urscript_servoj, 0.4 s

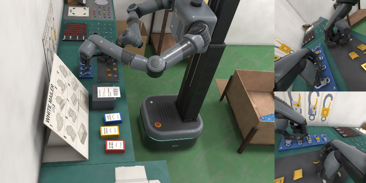R joints 54 31 -73 111 21 -96 134, 546 30 18, 20 32 -93, 74 -67 -7, 5, tips 17 31 107, 25 62 109, 6 44 75, -13 40 67. L joints 59 38 -45 73 92 -74 -50, 655 98 36, 0 2 -100, -10 99 2, 0, tips 17 -40 108, 24 -51 109, 6 -44 69, -13 -41 62. Torso joints 547. Camera 687 1324 1040, -20 -69 -69, -98 17 11
servoj([0.9382, 0.5462, -1.2715, 1.9326, 0.3667, -1.6790, 2.3419]) # right
rq_move(241) # right
set_thumb([0.017, 0.031, 0.107]) # right
set_index([0.025, 0.062, 0.109]) # right
set_middle([0.006, 0.044, 0.075]) # right
set_ring([-0.013, 0.040, 0.067]) # right
servoj([1.0275, 0.6693, -0.7859, 1.2660, 1.6049, -1.2842, -0.8682]) # left
rq_move(255) # left
set_thumb([0.017, -0.040, 0.108]) # left
set_index([0.024, -0.051, 0.109]) # left
set_middle([0.006, -0.044, 0.069]) # left
set_ring([-0.013, -0.041, 0.062]) # left
set_torso([0.547])

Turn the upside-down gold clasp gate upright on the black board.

servoj([0.9332, 0.5513, -1.2742, 1.9306, 0.3628, -1.6699, 2.3388]) # right
rq_move(243) # right
set_thumb([0.018, -0.042, 0.107]) # left
set_index([0.024, -0.050, 0.108]) # left
